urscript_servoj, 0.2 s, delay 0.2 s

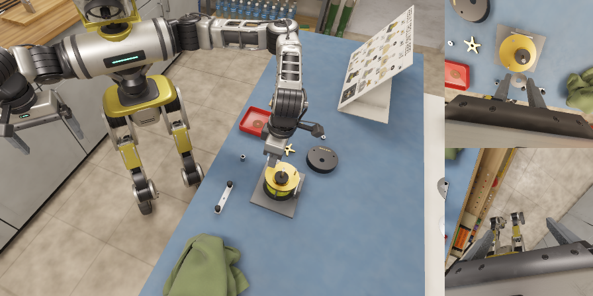R joints 139 52 -109 115 -56 97 -121, 344 -211 309, 0 0 -100, 0 -100 0, 110. L joints 102 51 -98 83 98 -93 76, 504 307 173, -1 0 -100, 70 -71 0, 33. Torso joints 373. Base. Camera 862 25 793, -57 21 -79, 36 93 -2
servoj([2.4266, 0.9160, -1.9098, 1.9992, -0.9688, 1.6953, -2.1093]) # right
rq_move(0) # right
servoj([1.7865, 0.8886, -1.7144, 1.4428, 1.7080, -1.6149, 1.3287]) # left
rq_move(178) # left
set_torso([0.373])
set_base([0.000, 0.000, 0.0000])

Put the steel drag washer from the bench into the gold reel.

servoj([1.7657, 0.8413, -1.7086, 1.2781, 1.6901, -1.6148, 1.2119]) # left
rq_move(188) # left
set_base([0.000, 0.000, -0.0003])
